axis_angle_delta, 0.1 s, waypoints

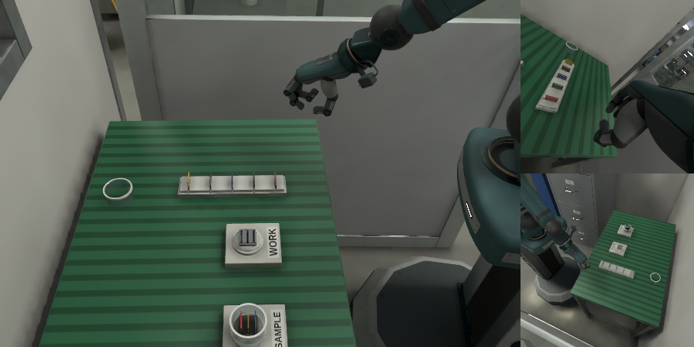R 473 -48 125, 7 5 -100, 97 -24 6, 9, tips 17 29 106, 18 63 108, 6 44 75. Base. Camera 455 721 713, 10 -70 -71, -99 -16 1

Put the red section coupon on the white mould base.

position: 1.2 2.5 -1.2; rotation: 0.37 -0.36 0.86 2.5; thumb: 0.0 0.0 0.0; index: 0.0 -0.1 0.0; middle: 0.0 0.0 0.0
base: 0.0 0.0 0.1
